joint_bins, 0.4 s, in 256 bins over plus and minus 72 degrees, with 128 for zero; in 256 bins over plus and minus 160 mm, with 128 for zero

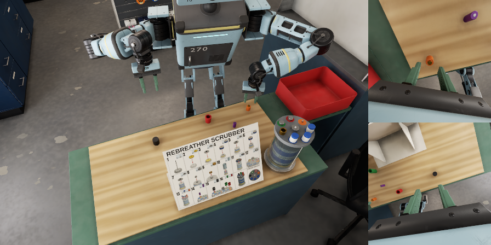R joints 124 65 -71 121 95 -101 48, 451 -307 367, 25 3 -97, 13 -99 0, 44. L joints 118 52 -119 137 69 -71 73, 326 211 92, 0 0 -100, -27 -96 0, 43. Torso joints 401. Base. Camera 1232 -197 1084, -63 2 -78, 9 99 -5

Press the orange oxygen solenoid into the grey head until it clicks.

128 128 128 128 128 128 128 101 125 127 127 127 125 129 129 101 128 128 128 128
